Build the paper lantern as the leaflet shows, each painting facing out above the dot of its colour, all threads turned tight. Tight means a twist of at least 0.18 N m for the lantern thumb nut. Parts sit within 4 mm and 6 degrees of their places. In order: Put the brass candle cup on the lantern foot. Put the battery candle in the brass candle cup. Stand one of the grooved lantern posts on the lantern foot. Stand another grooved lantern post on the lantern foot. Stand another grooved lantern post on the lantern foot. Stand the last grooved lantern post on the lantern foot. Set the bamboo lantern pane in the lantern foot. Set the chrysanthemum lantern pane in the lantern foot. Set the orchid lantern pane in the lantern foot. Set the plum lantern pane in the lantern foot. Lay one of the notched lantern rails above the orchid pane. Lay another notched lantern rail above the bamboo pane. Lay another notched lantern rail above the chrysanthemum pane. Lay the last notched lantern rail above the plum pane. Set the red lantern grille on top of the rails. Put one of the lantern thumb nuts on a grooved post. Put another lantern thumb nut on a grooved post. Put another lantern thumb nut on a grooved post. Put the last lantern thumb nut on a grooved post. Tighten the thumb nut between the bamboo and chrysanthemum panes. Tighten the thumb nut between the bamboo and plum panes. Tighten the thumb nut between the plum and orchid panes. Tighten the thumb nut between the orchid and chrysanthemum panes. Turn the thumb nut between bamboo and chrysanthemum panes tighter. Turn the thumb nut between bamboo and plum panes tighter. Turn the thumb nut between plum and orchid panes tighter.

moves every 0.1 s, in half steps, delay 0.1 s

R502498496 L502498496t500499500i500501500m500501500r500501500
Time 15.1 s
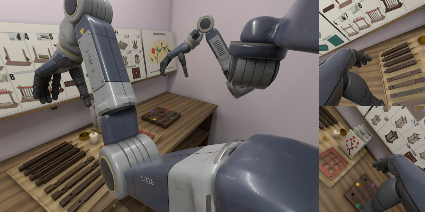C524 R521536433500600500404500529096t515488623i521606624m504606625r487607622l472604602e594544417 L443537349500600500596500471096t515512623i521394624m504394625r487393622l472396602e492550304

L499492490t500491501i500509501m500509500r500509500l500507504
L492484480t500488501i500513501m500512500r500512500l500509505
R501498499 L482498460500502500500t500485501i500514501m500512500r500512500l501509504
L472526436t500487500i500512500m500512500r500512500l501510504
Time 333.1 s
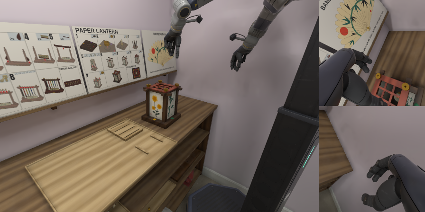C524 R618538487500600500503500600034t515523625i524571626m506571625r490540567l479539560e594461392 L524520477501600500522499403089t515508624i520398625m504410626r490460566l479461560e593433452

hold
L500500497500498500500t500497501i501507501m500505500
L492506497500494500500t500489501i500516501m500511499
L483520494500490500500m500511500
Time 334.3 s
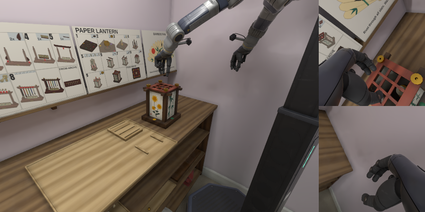C524 R617538487500600500503500600034t515523625i524571626m506571625r490540567l479539560e594461392 L511547474500600499546499411041t515482625i523426625m506427625r490460566l479461560e583454456

L500522497500498500500t500498500i500502500m500502500r499500500l501500500
Li500501500m500501500
Lt500493500i500502500m500503500r500500499l500500499
Lt500499500i501500500m500501500r501500500l499500500
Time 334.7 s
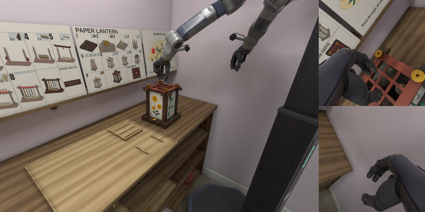C524 R618538487500600500503500600034t515523625i524571626m506571625r490540567l479539560e594461392 L510553474500600500548500412036t515480624i523429625m506428625r490460566l479461560e582458456

Lt501495499i500502500m500503500r500500499l500500499
Lt500501500i500499500m500499500r500500501l500500501
L503500489
L507502472
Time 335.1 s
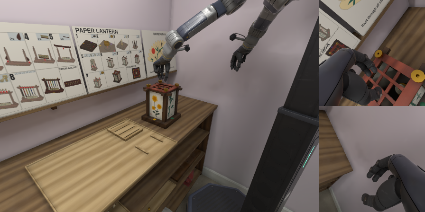C524 R618538487500600500503500600034t515523625i524571626m506571625r490540567l479539560e594461392 L510553474500600500548500412031t515476624i524430625m506430625r490460566l478461559e582458456

L511508447e507522493
L515512421l501500500e508532490
L515514416e506538489
L514510430e503534489
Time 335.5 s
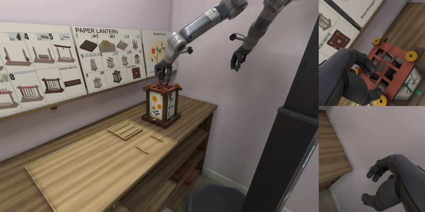C524 R618538487500600500503500600034t515523625i524571626m506571625r490540567l479539560e594461392 L512555461500600499548500412034t515477624i524429625m506429625r490460566l479461560e584463454

L509506454e499522493
L504502480
hold
hold
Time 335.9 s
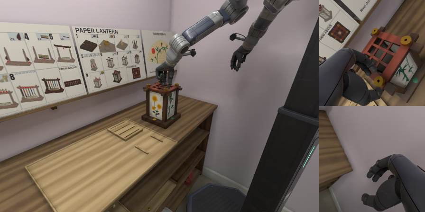C524 R617538487500600500503500600034t515523625i524571626m506571625r490540567l479539560e594461392 L514556453500600500548500412034t515478624i524429625m506429625r490460566l479461560e585468453

hold
L501512499
L501524499
L501522499
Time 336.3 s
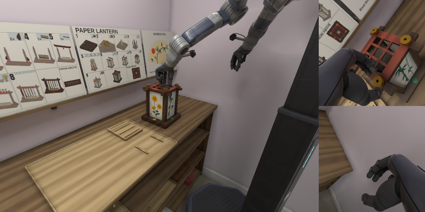C524 R618538487500600500503500600034t515523625i524571626m506571625r490540567l479539560e594461392 L514558453500600500548500412034t515478624i524429625m506429625r490460566l479461560e584469452

L501514499
L501506499
hold
hold
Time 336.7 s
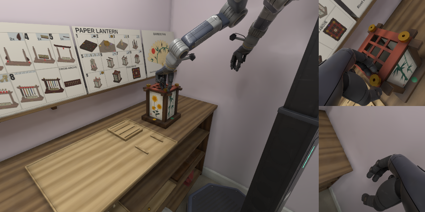C524 R617538487500600500503500600034t515523625i524571626m506571625r490540567l479539560e594461392 L514561453500600500548500412034t515478624i524429625m506429625r490460566l479461560e584471452

Lt500496500i500503500m500504500
Lt500495500i500504500
L501500499i500504500m500504500
Lt500496500i500504500m500504500
Lt500496500i500504500m500504500
